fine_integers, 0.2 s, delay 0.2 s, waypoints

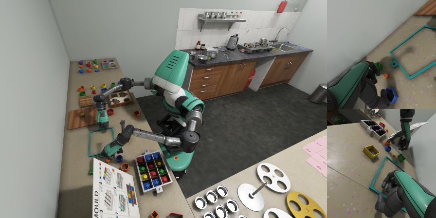R 625 -122 20, -1 -1 -100, 26 97 -1, 9, tips 17 29 106, 18 64 107, 6 43 74, -10 40 66, -21 39 60. L 682 158 58, -1 0 -100, -97 25 1, 26, tips 16 -19 107, 16 -75 107, 6 -44 74, -10 -40 66, -21 -39 59. Base. Camera 773 707 854, -48 -60 -64, -81 58 7
62521,-12237,2001,-4038,-31064,102,947,1715,2940,10596,1775,6431,10748,624,4344,7434,-979,3997,6597,-2134,3887,5956,68240,15779,5841,19145,-24820,-135,2567,1617,-1871,10653,1649,-7523,10744,605,-4353,7436,-974,-4012,6617,-2085,-3944,5930,0,0,0

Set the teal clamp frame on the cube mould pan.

62487,-12220,2071,-4054,-31023,83,911,1720,2922,10606,1747,6306,10663,608,4356,7402,-985,4005,6554,-2143,3923,5947,71289,11743,5684,19149,-24897,-71,2525,1619,-1864,10655,1626,-7590,10712,607,-4352,7426,-981,-4036,6678,-2062,-3944,5832,4,11,-5
